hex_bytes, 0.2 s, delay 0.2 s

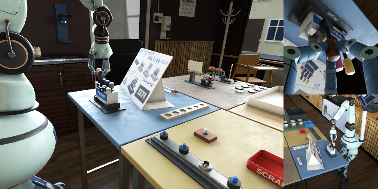R -179 196 830, -9 96 27, -73 -25 64, 15, tips 0 -14 145, 14 9 146, -13 8 146. Base. Camera 378, 1 33 94, 100 -4 0

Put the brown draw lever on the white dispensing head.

7AA7F084081581D823C67800800800800800800803812800800800800
